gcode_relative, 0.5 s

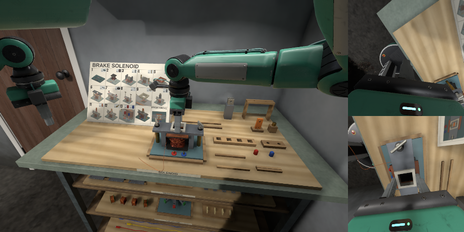R 427 -225 122, 0 0 -100, 99 -16 0, 53. L 377 194 177, 1 -1 -100, 64 -77 1, 0. Base. Camera -66 -195 448, 86 -2 -50, -3 -100 0

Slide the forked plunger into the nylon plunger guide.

T1 G91 G1 X0.1 Y0.0 Z5.6 A0.0 B0.0 C0.0 S62.7
